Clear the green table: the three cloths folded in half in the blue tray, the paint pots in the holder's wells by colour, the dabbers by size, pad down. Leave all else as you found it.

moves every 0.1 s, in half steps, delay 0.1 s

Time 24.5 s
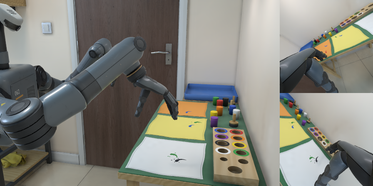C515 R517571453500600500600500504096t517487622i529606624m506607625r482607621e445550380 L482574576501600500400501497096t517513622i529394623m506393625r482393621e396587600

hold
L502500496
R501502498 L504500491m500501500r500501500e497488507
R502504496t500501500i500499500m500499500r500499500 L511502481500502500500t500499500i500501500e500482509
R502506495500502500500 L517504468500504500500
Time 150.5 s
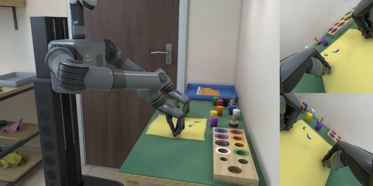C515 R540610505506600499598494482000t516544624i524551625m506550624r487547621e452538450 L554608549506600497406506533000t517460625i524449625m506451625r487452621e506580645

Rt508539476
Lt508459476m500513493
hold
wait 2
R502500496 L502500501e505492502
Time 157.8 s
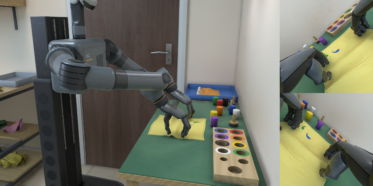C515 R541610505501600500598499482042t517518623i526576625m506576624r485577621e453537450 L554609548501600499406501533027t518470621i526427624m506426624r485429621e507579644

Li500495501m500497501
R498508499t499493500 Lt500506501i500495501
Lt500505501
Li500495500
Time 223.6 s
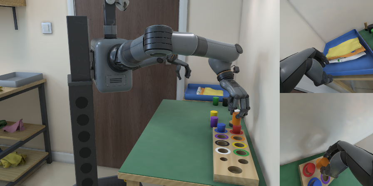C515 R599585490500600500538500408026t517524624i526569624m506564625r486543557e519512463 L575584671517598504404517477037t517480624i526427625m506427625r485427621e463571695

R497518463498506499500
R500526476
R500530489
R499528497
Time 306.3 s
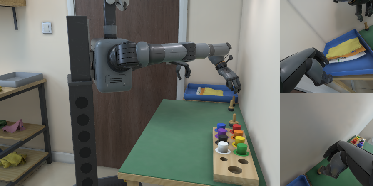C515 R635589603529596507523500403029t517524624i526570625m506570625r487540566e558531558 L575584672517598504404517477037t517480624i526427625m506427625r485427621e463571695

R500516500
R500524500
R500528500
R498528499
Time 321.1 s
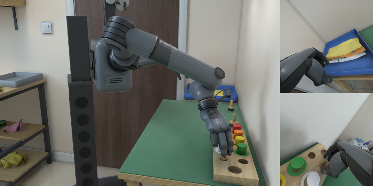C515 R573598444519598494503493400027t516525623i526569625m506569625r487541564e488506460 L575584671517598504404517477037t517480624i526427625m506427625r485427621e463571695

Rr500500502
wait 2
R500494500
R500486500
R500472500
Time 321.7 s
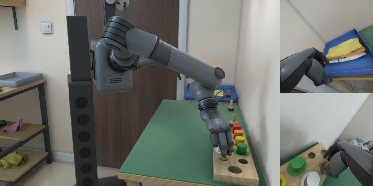C515 R573598444519598494503493400028t516524623i526569625m506569625r487540567e488506460 L575584671517598504404517477037t517480624i526427625m506427625r485427621e463571695

R499462502
R502452510
R509452524501498503500
R518468552501496503500
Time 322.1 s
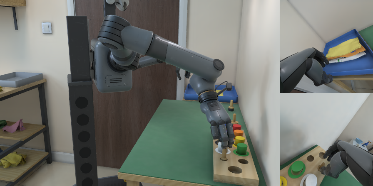C515 R573592444519598494503493400028t516524623i526569625m506569625r487540567e484505460 L575584671517598504404517477037t517480624i526427625m506427625r485427621e463571695

R529490577501496503500
R536502591500494504500
R536506595500494504500
R536504595500494504500
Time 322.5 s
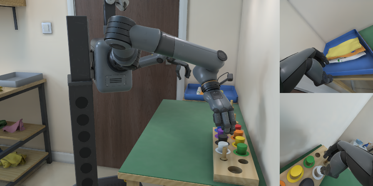C515 R579586459517598495507494400028t516524623i526569625m506569625r487540567e491506460 L575584671517598504404517477037t517480624i526427625m506427625r485427621e463571695

R536502595501494503500
R536502595501494503500
R536504595500494504500
R535504594500492504500
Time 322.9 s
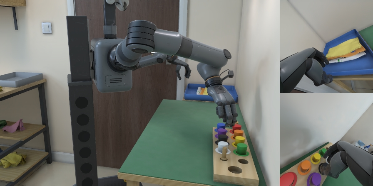C515 R586587477515599496511494401028t516524623i526569625m506569625r487540567e508509460 L575584671517598504404517477037t517480624i526427625m506427625r485427621e463571695

R535504594503492503500e581514530
R536502595503494503500
R536500597501494503500
R534504596500494504500
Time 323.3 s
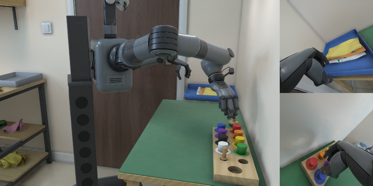C515 R594588501511599497517495401028t516524623i526569625m506569625r487540567e526513466 L575584671517598504404517477037t517480624i526427625m506427625r485427621e463571695

R536504595500494504500
R536502595501492503500
R535502594501492503500
R535502594501494503500
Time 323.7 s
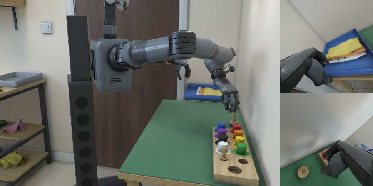C515 R602588522508600498522496402028t516524623i526569625m506569625r487540567e543517478 L575584671517598504404517477037t517480624i526427625m506427625r485427621e463571695

R535504594501494503500
R536502595501492503500
R535502594501492503500
R535502594501494503500
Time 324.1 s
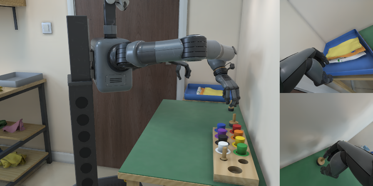C515 R610589542506600498526497404028t516524623i526569625m506569625r487540567e555521494 L575584671517598504404517477037t517480624i526427625m506427625r485427621e463571695

R534502592501494503500
R532502585501494503500
R527502576501494503500
R524502568502496501500
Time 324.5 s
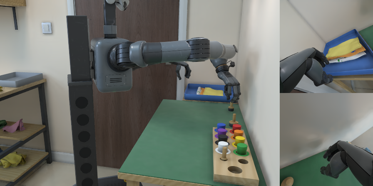C515 R617590562503600499531498405028t516524623i526569625m506569625r487540567e562524513 L575584672517598504404517477037t517480624i526427625m506427625r485427621e463571695

R522502563502496501500
R518502552502496501500
R515500544502496501500
R513500534
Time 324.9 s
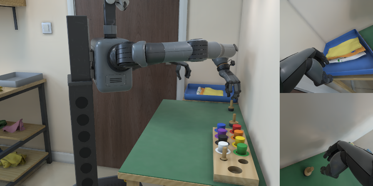C515 R622590575501600499533499406028t516524623i526569625m506569625r487540567e564526528 L575584671517598504404517477037t517480624i526427625m506427625r485427621e463571695

R510500526500498500500
R507500518500498500500
R506500511
R502500505
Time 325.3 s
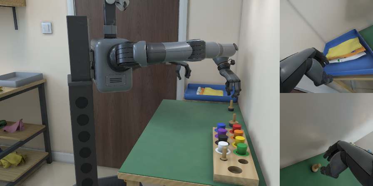C515 R625590582500600499535499406028t516524623i526569625m506569625r487540567e564527535 L575584672517598504404517477037t517480624i526427625m506427625r485427621e463571695

hold
R500500500
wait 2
R500504500
R500508500
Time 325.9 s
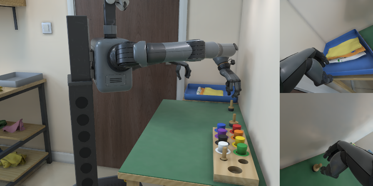C515 R625590583501600500535499406028t516524623i526569625m506569625r487540567e563527536 L575584672517598504404517477037t517480624i526427625m506427625r485427621e463571695

R499516497
R499522497
R501526498
R502524501
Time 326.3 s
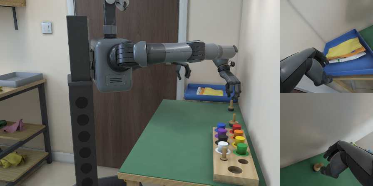C515 R625593583500600500535499406028t516524623i526569625m506569625r487540567e563529536 L575584672517598504404517477037t517480624i526427625m506427625r485427621e463571695

R500522500
R500518500
R501514498
R500512500
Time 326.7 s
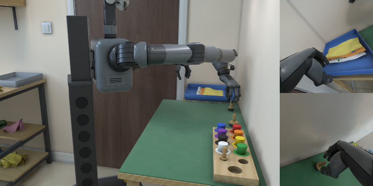C515 R625598583500600500535499406028t516524623i526569625m506569625r487540567e563531537 L575584672517598504404517477037t517480624i526427625m506427625r485427621e463571695

R498508499
R498506499
R500502500
hold
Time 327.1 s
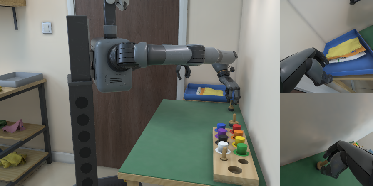C515 R625600582501600500535500406028t516524623i526569625m506569625r487540567e563532537 L575584672517598504404517477037t517480624i526427625m506427625r485427621e463571695

hold
Rt500503500i500497500m500497500
Rt501503500m500499500
Rt501507499i500495499m500497499r500500497
Rt501500500i500499500m500499500r500499500
Rt500501500i500497500m500498500r500500501
